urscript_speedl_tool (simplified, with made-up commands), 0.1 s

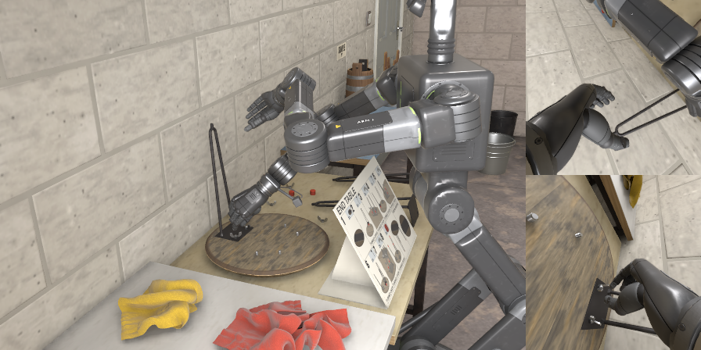R -104 749 1474, -41 84 37, -68 0 -74, 7, tips 15 31 124, 15 63 125, 7 43 74, -10 40 66, -21 39 60. L -52 445 1520, -82 57 2, -14 -16 -98, 81, tips 15 2 124, 21 -95 125, 4 -94 125, -12 -95 122, -28 -96 107. Base. Camera 818, -2 37 93, 100 4 0

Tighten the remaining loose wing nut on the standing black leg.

right: speedl(in_tool([-0.007, 0.008, 0.011, 0.00, 0.00, 0.00]), a=5)
right: rq_move(236)
right: set_thumb([0.000, 0.000, 0.000])
right: set_index([0.000, 0.000, 0.000])
right: set_middle([0.000, 0.000, 0.000])
right: set_ring([0.000, 0.000, 0.000])
right: set_little([0.000, 0.000, 0.000])
left: speedl(in_tool([0.000, 0.000, 0.000, 0.00, 0.00, 0.00]), a=5)
left: rq_move(40)
left: set_thumb([0.000, 0.000, 0.000])
left: set_index([0.000, 0.000, 0.000])
left: set_middle([0.000, 0.000, 0.000])
left: set_ring([0.000, 0.000, 0.000])
left: set_little([0.000, 0.000, 0.000])
set_base([0.000, 0.000, 0.00])
